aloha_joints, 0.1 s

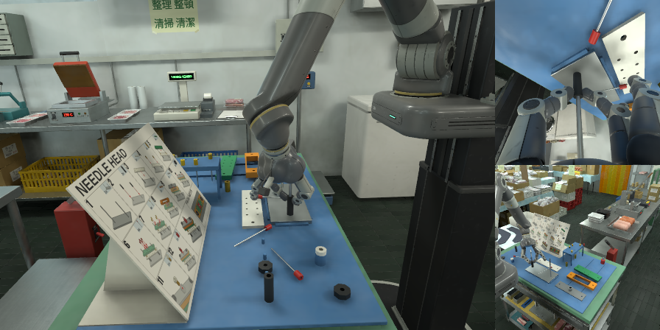R joints -41 47 -12 107 -23 60 56, 439 151 82, -23 -42 -88, 82 -57 6, 12, tips 0 -18 175, 30 98 175, 0 17 178, -30 95 177. Torso joints 884. Base. Camera 541 902 458, 1 -94 -35, -100 0 -3
[-0.720, 0.820, -0.213, 1.873, -0.402, 1.053, 0.970, 0.08, 0.000, -0.018, 0.175, 0.030, 0.098, 0.175, 0.000, 0.017, 0.178, -0.030, 0.095, 0.177, 0.884, 0.000, 0.000, 0.000]

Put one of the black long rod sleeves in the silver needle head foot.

[-0.719, 0.830, -0.211, 1.868, -0.400, 1.047, 0.973, 0.00, 0.000, -0.009, 0.172, 0.030, 0.097, 0.176, 0.000, 0.003, 0.173, -0.030, 0.095, 0.177, 0.884, 0.000, 0.000, 0.000]
